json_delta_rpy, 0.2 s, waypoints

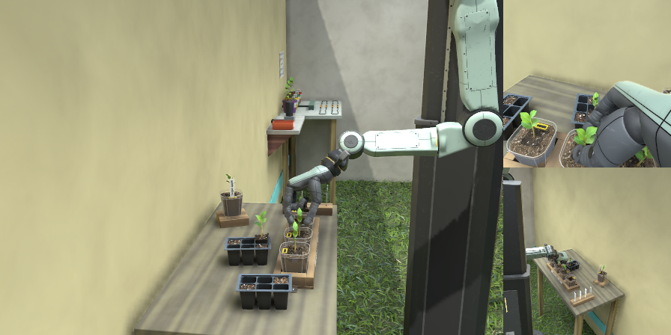R 327 -337 127, 48 10 -87, 29 -96 5, 13, tips 20 34 149, 20 78 150, 8 52 89, -13 48 79. Base. Camera 1457 215 633, -82 -51 -27, -52 85 -3

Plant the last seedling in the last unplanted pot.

{"arm": {"position": {"x": -5.9, "y": -2.5, "z": 11.7}, "thumb": {"thumb_x": 0.1, "thumb_y": 0.2, "thumb_z": 0.1}, "index": {"index_x": 0.2, "index_y": -0.1, "index_z": 0.1}, "middle": {"middle_x": -0.1, "middle_y": 0.1, "middle_z": 0.3}, "ring": {"ring_x": 0.0, "ring_y": 0.0, "ring_z": 0.1}}}
